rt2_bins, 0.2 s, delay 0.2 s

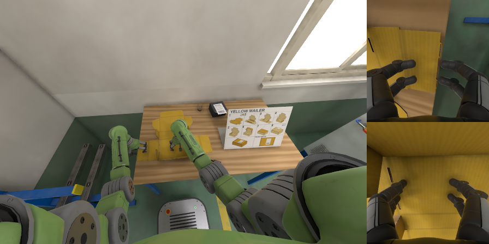R 495 -31 17, 1 1 -100, -1 100 1, 85, tips 18 -50 147, 18 51 146, -18 52 146, -18 -71 144. L 502 251 8, 0 -21 -98, 0 98 -21, 44, tips 19 30 131, 18 -30 130, -18 -30 131, -18 30 131. Base. Head -7 53. Camera 102 -6 826, 60 -8 -80, -12 -99 0

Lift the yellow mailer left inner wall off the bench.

0 128 128 128 128 128 128 77 128 128 128 128 128 128 128 128 128 128 134 128 127 128 129 128 128 128 166 128 128 128 128 128 128 128 128 128 128 128 128 128 128 128 128 128
